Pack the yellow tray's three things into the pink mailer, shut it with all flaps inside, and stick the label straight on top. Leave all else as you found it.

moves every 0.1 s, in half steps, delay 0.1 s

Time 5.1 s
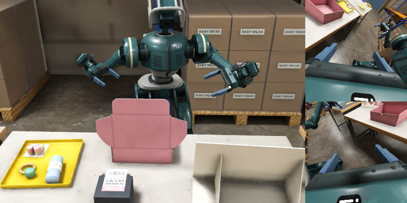C527 R444673652578540451446503416110e408698737 L566664610407537495480462590110e628683676

hold
R509512475502506501500 L509498504499490497500
R524528435507514504500 L523494508498476492500
R533536411507520507500 L536492512497466486500
R534540405507522507500 L537490513497464486500
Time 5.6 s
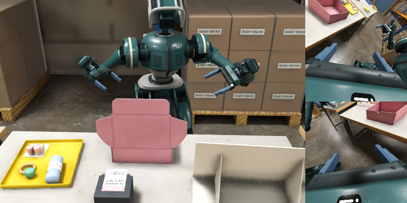C527 R447677643574543448440505420110e406697735 L570663611410541484468464588110e632682680

R534540405507522507500 L536490514499464487500
R534542405507522507500e452444432 L538492515499464487500
R533542407507524507500e453432423 L539490514497466486500
R532540406509524508500e456422408 L539490514497466486500
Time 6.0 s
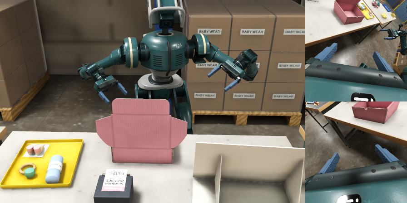C527 R455686622562550440428506431110e396687722 L578661614423549459441471575110e641679692

R523528405509526508500e463402394 L539490514497464486500
R512512407511528509489 L541490515497464486497
R494488422511532509500 L542490516498464489500
R476464443512534511482 L542490516498464489500
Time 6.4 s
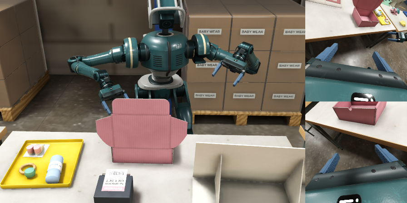C527 R458691601546559433415506447104e387666700 L587659617443555440420479557107e648673703

R459446461512536511500 L539488517497466486500
R448432470512536511491 L539488517497466486500
R445424475514534512500 L541488518497464486500
R445420478514534512500 L543488519497464486500
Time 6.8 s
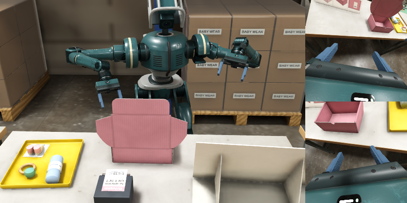C527 R449678593523568431404504472082e388649689 L596657621466558426406489534107e652667711

R461442483509526508500 L542490520499464487500
R484474492504512505500 L542490520499464487500
R495496497 L532490514499474490500
hold
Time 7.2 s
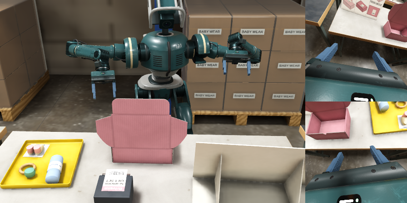C527 R442668591509573433401500487082e390638686 L605654625493558419400499508107e653662716

R500502500 L502500501501498498500
hold
hold
hold
B502499499
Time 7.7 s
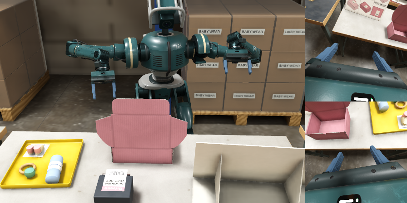C527 R442668591509573432401500486082e390638686 L606654625496559419400500505107e653661715

B506495498
B511489496
B517483494
B523478492
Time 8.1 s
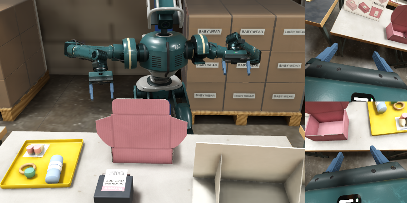C527 R437668587508573432401500488082e386638682 L601654619495559419400500506107e649661708

B528475490
B531471488
B534468487
B536466487
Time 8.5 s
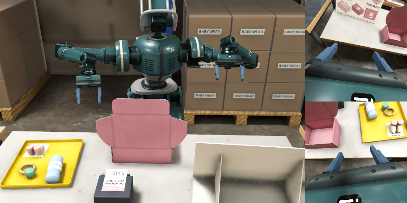C527 R424668576506573432400500490082e378638675 L589654604492559420400500509107e641661694

B538464486
B539463486
B538464486
B537465486
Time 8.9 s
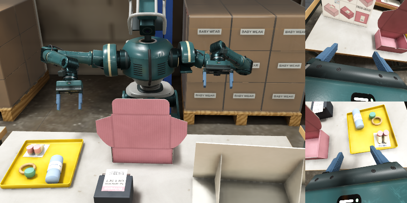C527 R404668561504573432400500495082e363638662 L570654582489559420401500514107e627661670

B535467487
B532469488
B529473489
B525477491
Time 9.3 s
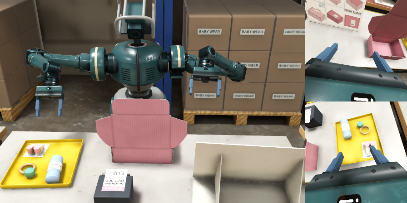C527 R386668549501573432400500499082e348638651 L553654563486559420402500517107e612661648

B520482493
B515486495
B509491496
hold
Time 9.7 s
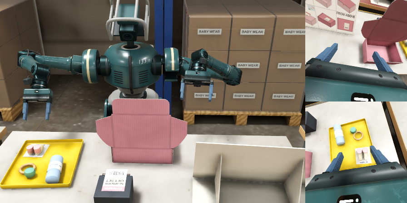C527 R376668542500573432400500501082e339638644 L543654553484559421402500519107e603661636

hold
hold
hold
hold
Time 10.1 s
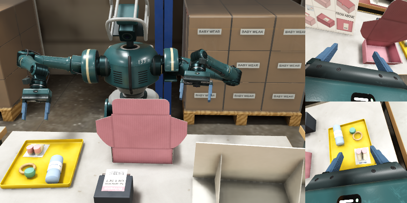C527 R375668542499573432400500501082e338638644 L543654553484559421402500520107e602661635

R500504500 L500504500
R500518500e500518500 L500518500e500518500
R500534500e500534500 L500532500e499536497
R500538500e500542500 L500538500e499542497
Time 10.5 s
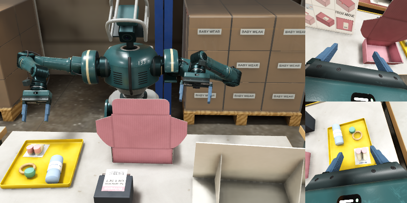C527 R375673542499573432400500501082e338642644 L543658553484559421402500520107e602665635

R500530500e500534500 L500530500e499534497
R500518500e500518500 L500518500e502518501
Le500506500
hold
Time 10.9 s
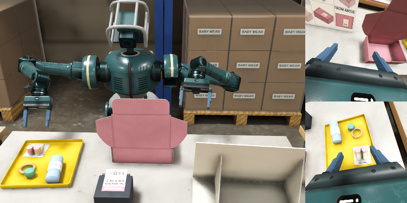C527 R375677542499573432400500501082e338646644 L543662553484559421402500520107e602670635

hold
hold
R489524524488500499500
R480546544477500499500
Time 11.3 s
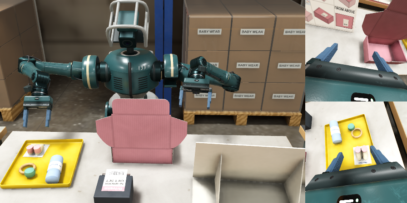C527 R374679544499571430400500501082e337652646 L543662553484559421402500520107e602670635

R493554529472500498500
R514554497471500500500e504574534
R516536479488502499500
R503512478513504499500
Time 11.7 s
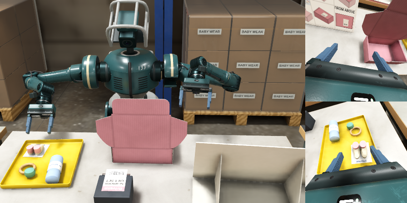C527 R375689546499558419400500502082e336669653 L542662553484559421402500520107e602670635

R490492479527508499500
R483484482532510499500
R486484488523506501500
hold
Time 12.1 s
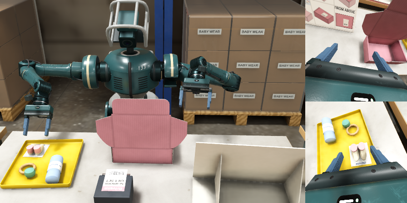C527 R372686542495573431400500507082e337648644 L543662553484559421402500520107e602670635

hold
hold
hold
R500528486
R498554470
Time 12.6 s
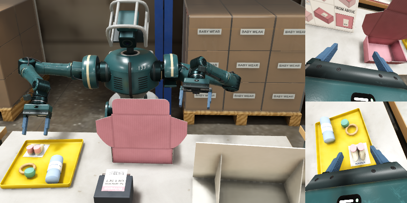C527 R372686542495573432400500507082e337648644 L543662553484559421402500520107e602670635

R497558469e510482471
R498548474498502499500e509492472
R498540477
R499532483
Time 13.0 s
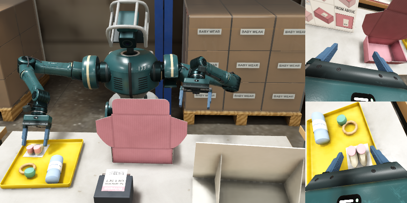C527 R372699535494573432400500508082e340643636 L542662553484559421402500520107e602670634

R499518490
hold
hold
R499500502500500500460
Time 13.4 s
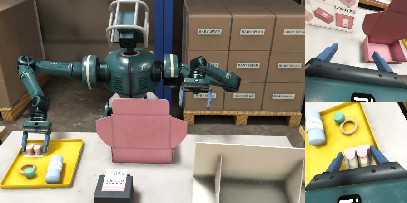C527 R372702533494573432400500508082e341643635 L542662553484559421402500520107e602670634

R500500500500500500460
R500500500500500500460
R500500500500500500462
hold
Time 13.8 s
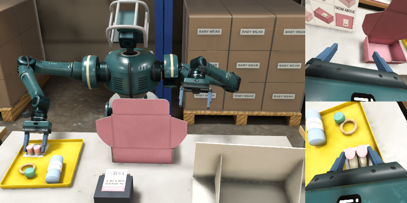C527 R371702533494573432400500508058e340643635 L543662553484559421402500520107e602670634

hold
hold
hold
hold
